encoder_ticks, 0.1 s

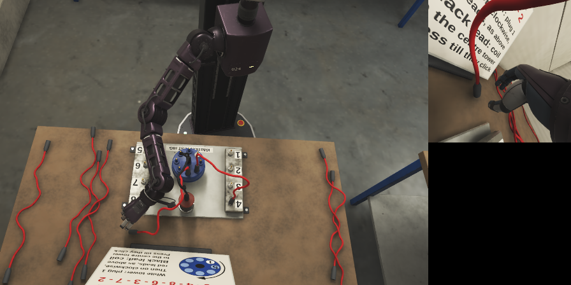R joints 37 46 -31 67 -5 -67 65, 567 -523 885, 7 -42 -90, 59 -72 38, 34, tips 13 16 105, 20 62 105, 5 62 106, -8 34 55, -18 33 50. Torso joints 690. Base. Camera 857 -385 2069, -41 18 -90, 24 97 8
2471,2570,1691,2805,1991,1280,2787,34,13,16,105,20,62,105,5,62,106,-8,34,55,-18,33,50,690,0,0,2048

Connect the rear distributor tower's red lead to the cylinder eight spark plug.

2486,2547,1692,2747,1989,1324,2797,34,12,15,105,20,62,105,5,62,106,-8,34,55,-18,33,50,690,0,0,2048
